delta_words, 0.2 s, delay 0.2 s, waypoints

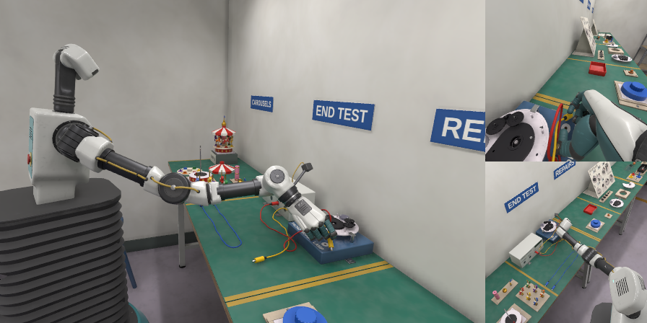R 259 410 757, 53 82 20, 36 -1 -93, 19, tips 17 23 106, 17 71 107, 6 43 74, -10 40 66, -21 39 60. Base. Camera 1281, 1 25 97, 100 -3 0

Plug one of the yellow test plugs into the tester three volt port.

R right 1 up 6 near 7 tipnear 10 ccw 13 tipleft 2 close 7t500507498i501494498m500500499r500500499l501500500 B500500500
